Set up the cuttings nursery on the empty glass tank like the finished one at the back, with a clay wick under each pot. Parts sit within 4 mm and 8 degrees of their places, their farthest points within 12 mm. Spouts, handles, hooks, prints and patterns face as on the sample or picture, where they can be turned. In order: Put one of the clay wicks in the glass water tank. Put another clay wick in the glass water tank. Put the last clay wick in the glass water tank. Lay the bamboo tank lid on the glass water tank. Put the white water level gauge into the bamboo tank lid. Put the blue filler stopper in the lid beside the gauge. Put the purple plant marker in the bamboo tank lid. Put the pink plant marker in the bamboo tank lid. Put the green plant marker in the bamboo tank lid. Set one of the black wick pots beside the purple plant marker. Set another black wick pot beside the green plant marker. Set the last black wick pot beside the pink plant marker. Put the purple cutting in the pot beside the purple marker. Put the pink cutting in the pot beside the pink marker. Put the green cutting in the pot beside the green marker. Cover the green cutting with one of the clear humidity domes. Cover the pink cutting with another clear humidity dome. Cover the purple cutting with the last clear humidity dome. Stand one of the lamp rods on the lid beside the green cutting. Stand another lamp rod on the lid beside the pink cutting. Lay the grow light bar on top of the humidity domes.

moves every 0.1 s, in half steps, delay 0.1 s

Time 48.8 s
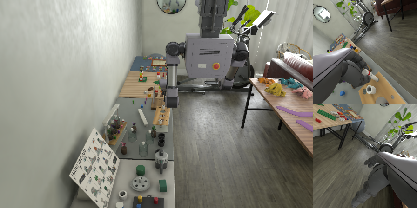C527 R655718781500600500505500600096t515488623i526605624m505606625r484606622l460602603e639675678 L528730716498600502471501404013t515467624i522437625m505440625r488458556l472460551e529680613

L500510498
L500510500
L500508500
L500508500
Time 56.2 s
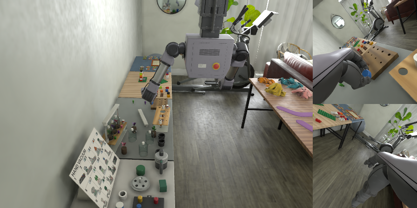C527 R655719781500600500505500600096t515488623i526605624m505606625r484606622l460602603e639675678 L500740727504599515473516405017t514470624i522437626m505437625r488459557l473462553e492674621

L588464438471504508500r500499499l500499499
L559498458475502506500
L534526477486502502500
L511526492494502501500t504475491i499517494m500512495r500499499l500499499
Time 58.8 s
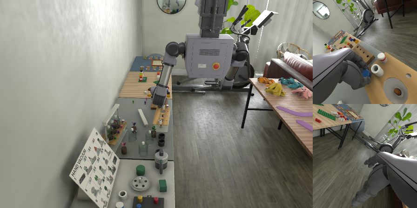C527 R655718781500600500505500600096t515488623i526605624m505606625r484606622l460602603e639675678 L511747718501600500471500404017t514471624i522439626m505438624r488457556l472460551e507679617

hold
L501510496t502484495i499509497m500506498
L501508496t500499500i500501500m500501500
Lt500501500i500499500m500499500
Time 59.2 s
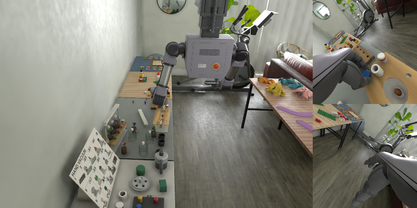C527 R655719781500600500505500600096t515488623i526605624m505606625r484606622l460602603e639675678 L511747718501600500471500404019t514473624i522438626m505438625r488457556l472460551e507679617

hold
Lt500500499i500498500m500499500
Lt500501500m500499500
Lt500504500i501494500m500495500
Lt501504500i501491500m500494500r500502505l500501504
Li501491500m500496500r500503506l501503505
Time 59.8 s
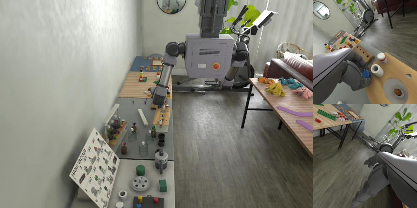C527 R655718781500600500505500600096t515488623i526605624m505606625r484606622l460602603e639675678 L511747718501600500471500404026t514474623i522434625m505432625r488459558l472461553e507679617

L498504498t502505501i501491500r500503507l501502506
L498486500500500500500t501507501i501491500m500498500r500501505l500501505
L493464509504502501500t501508501i500497500r500500504
L472446536516506500500t500502501i500502501
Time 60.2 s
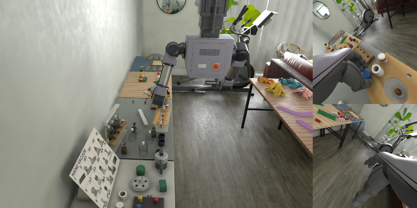C527 R655718781500600500505500600096t515488623i526605624m505606625r484606622l460602603e639675678 L510743719501600501470501405037t515480624i523425625m505430625r489460565l473462559e505678617

L452444564526512500500t500498500l500500501
L437446582530516500500
L432452589528516500500t500497500i500502500m500501501
L429454595519514505500t500495500i500505500m500504501
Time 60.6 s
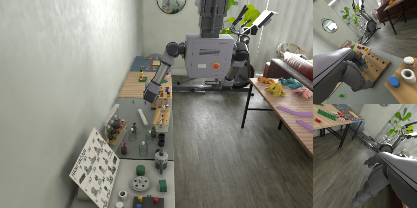C527 R655718781500600500505500600096t515488623i526605624m505606625r484606622l460602603e639675678 L496731739502597523459521411033t515478624i523429626m505430625r489460566l473462559e487673626

L431456597508514511500m500504500
L435458598495512518500i500503499m500502499
L435464600484510524500t500489497i499507498m500505498r500500499l500500499
L442496589480508523500t500498500i500501500m500501500r500500501l500500501
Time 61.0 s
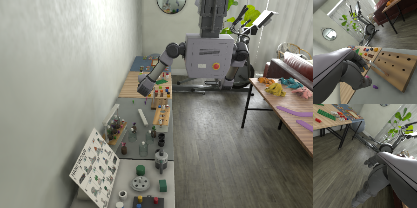C527 R655718781500600500505500600096t515488623i526605624m505606625r484606622l460602603e639675678 L481723760490598518449510415019t515470623i522436625m505435624r489460565l473462559e481671648

L455534574483508522500t500496499i500503500m500502500r500499500l500500499
L474568543488506514500t500504501i500497501m500498501r500500501l500500501
L491590517
L498604502i500498500
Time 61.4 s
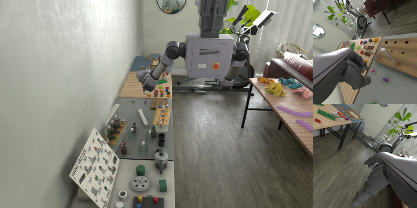C527 R655718781500600500505500600096t515488623i526605624m505606625r484606622l460602603e639675678 L476735768483598511445500416022t515471624i522434625m505434625r489460566l473462560e491672668

L500600498500498502500
L501580496
L503560496
L500534498
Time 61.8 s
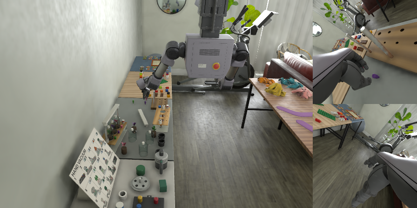C527 R655718781500600500505500600096t515488623i526605624m505606625r484606622l460602603e639675678 L476753768483598511446500416024t515472624i522434625m505434625r489460566l473462560e497672675

L500514500
hold
L500502498
hold
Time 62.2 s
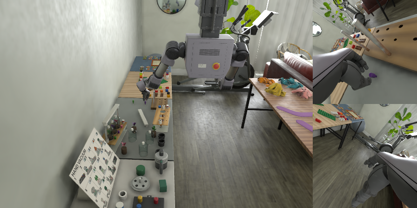C527 R655718781500600500505500600096t515488623i526605624m505606625r484606622l460602603e639675678 L476754768482598511446500416024t515472624i522434625m505434625r489460566l473462560e497672676

hold
L500512502
L502524502
L502528500
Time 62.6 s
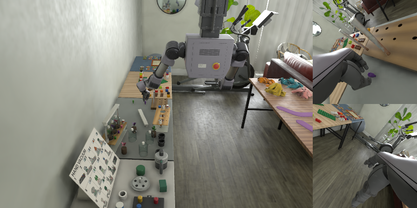C527 R655718781500600500505500600096t515488623i526605624m505606625r484606622l460602603e639675678 L476758768482598511446500416024t515472624i522434625m505434625r489460566l473462560e498671679

L500528500t500499500i500501500m500502500
L500520500t500496500i500504500m500505500
hold
L500502500t500496500i500504500m500505500
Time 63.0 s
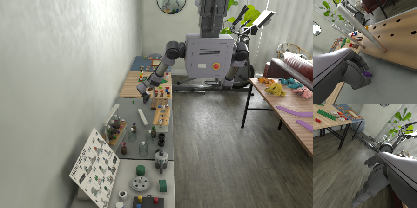C527 R655718781500600500505500600096t515488623i526605624m505606625r484606622l460602603e639675678 L476761768482598511446500416017t515470624i522437625m505438625r489460566l473462560e499670683

Lt500497500i500504500m500505500
Lt500497500i500504500m500505500
Lt500497500i500505500m500505500
L500498500t499499500i500505500m500505500
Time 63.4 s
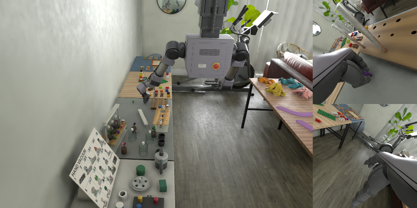C527 R655718781500600500505500600096t515488623i526605624m505606625r484606622l460602603e639675678 L476761768482598511446500416010t516467624i521441625m505443626r489460566l473462560e499669683

L500494500t499501500i500505500m500500499
L500478500t500495498i500501499m500502498r500500499l500500499
L500454500t501489497i500502499m500504498r500500497l500500497
L500420498500502500500t502487496i500502498m500505498
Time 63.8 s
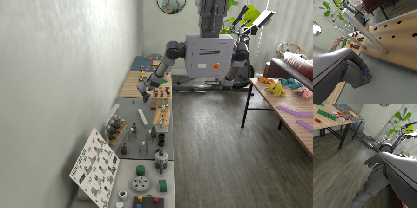C527 R655718781500600500505500600096t515488623i526605624m505606625r484606622l460602603e639675678 L476754768482598511446500416008t515466624i521443625m505443625r489460564l473462558e498672678

L500392498t501490497r500500497l500500497
L503380490500504500500t501490497i500505498m500506497r500500497l500500498
L514384476500512500500t501490497r500500497l500500498
L531414444500528498500t501489497i500506498m500507497r500500497l500500498
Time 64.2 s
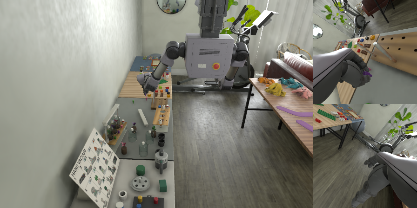C527 R655718781500600500505500600096t515488623i526605624m505606625r484606622l460602603e639675678 L478729764482598513440500420007t515465624i521442625m505444625r489460561l473462555e489673664

L547450412498542498500r500499497l500500498
L558486391498550498500l500499498
L563508388498554498500m500506497r500499498l500499498
L563518386498556498500
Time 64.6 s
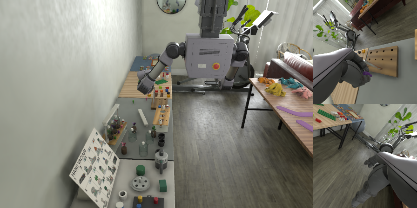C527 R655718781500600500505500600096t515488623i526605624m505606625r484606622l460602603e639675678 L489726744487598517418499443007t515465624i521443625m505444625r488459558l473462553e478669645

L561520390498554498500r500499498l500499498
L559520389498554498500
L559520389498554498500
L558520391500554498500
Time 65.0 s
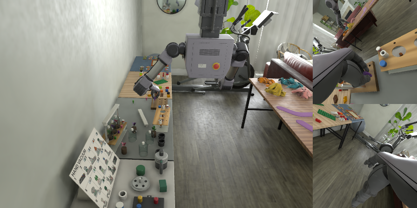C527 R655718781500600500505500600096t515488623i526605624m505606625r484606622l460602603e639675678 L503730720495598520402499480007t515465624i521443625m505444625r488458556l472461551e474665630

L561520390500554498500
L563520388498554498500
L563520390498554498500
L558520393498554498500
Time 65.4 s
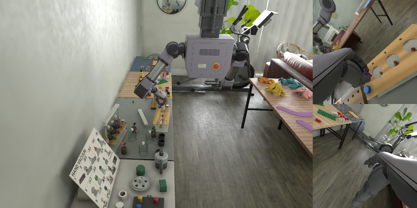C527 R655718781500600500505500600096t515488623i526605624m505606625r484606622l460602603e639675678 L518734694504598521403499524007t515465624i521443625m505444625r488458556l472461551e480666618

L555520401498550500500
L541526427498536500500
L524532461498520498500
L509524483498510500500
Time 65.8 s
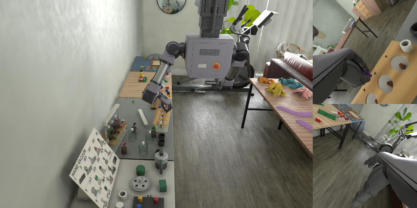C527 R655718781500600500505500600096t515488623i526605624m505606625r484606622l460602603e639675678 L525739681509598519410500545007t515465624i521443625m505444625r488458556l472461551e493670609

hold
hold
hold
hold
L500502500
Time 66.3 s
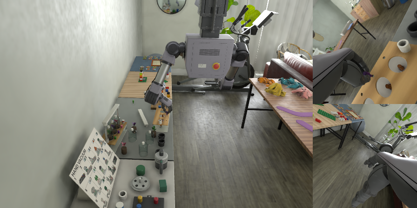C527 R655718781500600500505500600096t515488623i526605624m505606625r484606622l460602603e639675678 L525740680509598518411500546007t515465624i521443625m505444625r488458556l472461551e495671609

L500504502496500501500
L502506502491500505500
L502506502491498507500
L502506500491498505500
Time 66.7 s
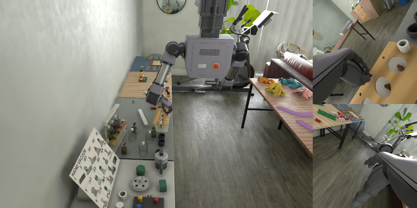C527 R655718781500600500505500600096t515488623i526605624m505606625r484606622l460602603e639675678 L525741680506599513411499545007t515465624i521443625m505444625r488458556l472461551e498673611

L500508500495500503500
L500510502
L500510500
L500510500
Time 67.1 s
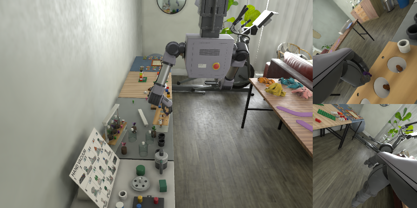C527 R655718781500600500505500600096t515488623i526605624m505606625r484606622l460602603e639675678 L525743680505599511411499546007t515465624i521443625m505444625r488458556l472461551e501675612

L500510500
L500510500
L498510500
L500508500
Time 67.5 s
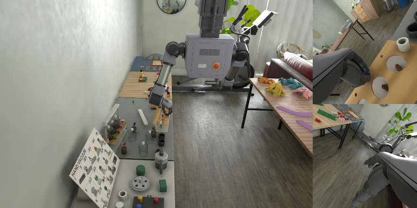C527 R655718781500600500505500600096t515488623i526605624m505606625r484606622l460602603e639675678 L525746680505599511411499546007t515465624i521443625m505444625r488458556l472461551e502675612

L500504500
hold
hold
hold
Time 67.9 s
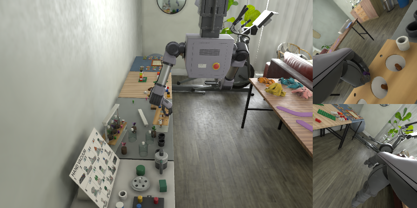C527 R655718781500600500505500600096t515488623i526605624m505606625r484606622l460602603e639675678 L525746680505599511411499546007t515465624i521443625m505444625r488458556l472461551e502676612

hold
Rr501492501l500499501
Rr503462496l504480506
Rr505438470l511449497
Rr504447450l512439470
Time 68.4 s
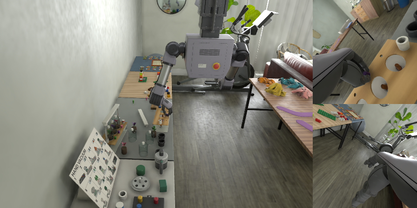C527 R655718781500600500505500600096t515488623i526605624m505606625r487566616l465578609e639675678 L525746680505599511411499546007t515465624i521443625m505444625r488458556l472461551e502675612

Rr501473454l508460452
Rr500495473l502486463
Rr500500491
Rr500501496l500500495
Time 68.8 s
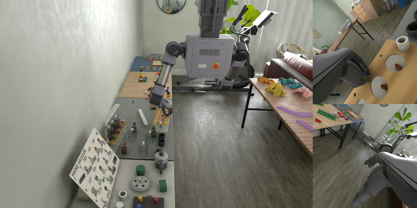C527 R655718781500600500505500600096t515488623i526605624m505606625r489540568l473537562e639675678 L525746680505599511411499546007t515465624i521443625m505444625r488458556l472461551e502675612

Rl500501497 Lt501494498i500503499m500503499
Lt499500500i500501500m500501500
Rr500500499 Lt500501500i500499500m500499500
Li500499500
Lt500501500i500499500m500499500
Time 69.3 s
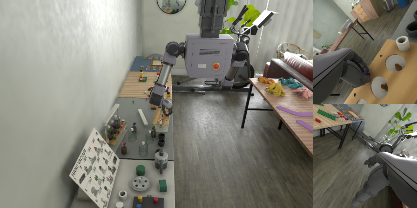C527 R655718781500600500505500600096t515488623i526605624m505606625r489540566l473538560e639675678 L525746680505599511411499546010t515467624i521442625m505443625r488458556l472461551e502675612

Li500498500m500499500
Lt500503500i500497500m500497500
Lt500502500
Lt500501500m500497500r500501502l500501502
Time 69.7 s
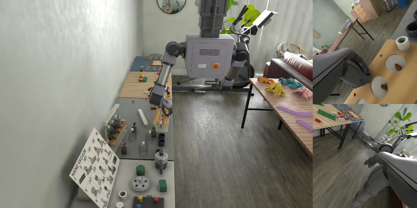C527 R655718781500600500505500600096t515488623i526605624m505606625r489540566l473538560e639675678 L525746680505599511411499546014t515469624i522439625m505440625r488458556l472461551e502675612

Li500499500m500497500r500501505l500501504
L500490502500498500500t500502500i500497500m500496500r500502506l500501505
L497470504500494500500t500503500i500496500m500495500r500501506l500501505
L492450515500480498500m500497500r500500505l500501504
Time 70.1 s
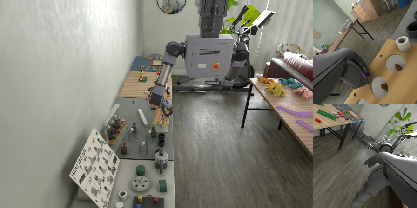C527 R655718781500600500505500600096t515488623i526605624m505606625r489540566l473538560e639675678 L525744680505599512410499544019t515470624i522437625m505436625r489460562l473462556e500674612

L485438530499456496500i500498500
L481436544497440493500r500500502l500500502
L481442548497432493500
L478446551499426494500
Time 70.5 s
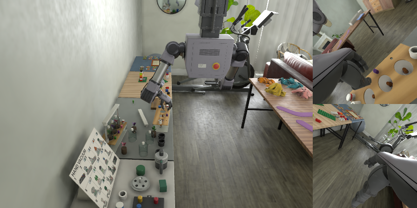C527 R655718781500600500505500600096t515488623i526605624m505606625r489540566l473538560e639675678 L522731687503599511401502512023t515472624i522434625m505434625r489460566l473463559e481663611

L476448551499426494500
L476446555499426492500
L475444559501428492500
L472436567501428492500
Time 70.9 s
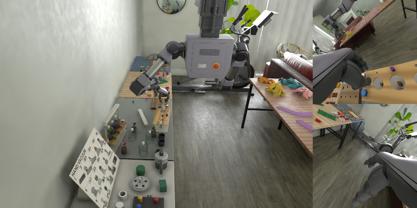C527 R655718781500600500505500600096t515488623i526605624m505606625r489540566l473538560e639675678 L517720699502599511410506458023t515472624i522434625m505434625r489460566l473462560e467651612

L469428570501430492500
L466420580503434490500
L463418584503444490500
L461416585505452491500
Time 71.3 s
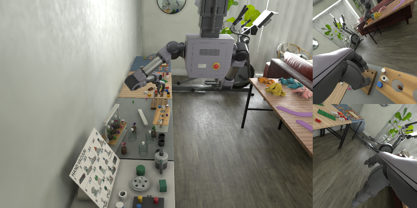C527 R655718781500600500505500600096t515488623i526605624m505606625r489540566l473538560e639675678 L510704715503599512441511420023t515472624i522434625m505434625r489460566l473462560e458643620

L459414587505458493500
L465434574505468495500
L476470551505478495500
L490496527503488496500
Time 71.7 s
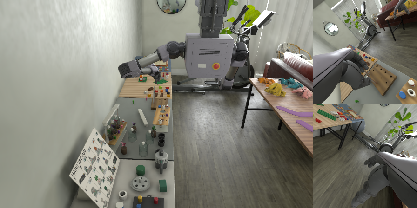C527 R654718781500600500505500600096t515488623i526605624m505606625r489540566l473538560e639675678 L503688732505599515466516407023t515472624i522434625m505434625r489460566l473462560e451635632

L499504510
L497502504
hold
hold
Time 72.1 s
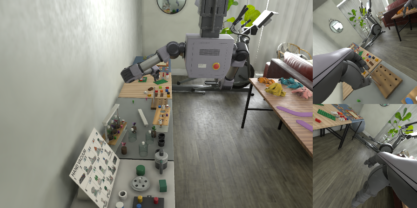C527 R655718781500600500505500600096t515488623i526605624m505606625r489540566l473538560e639675678 L502689734506599516469517406023t515472624i522434625m505434625r489460566l473462560e454640631

hold
R500484488504500501500
R498468471510500499500
R495470435522500499500 L500500498500498500500
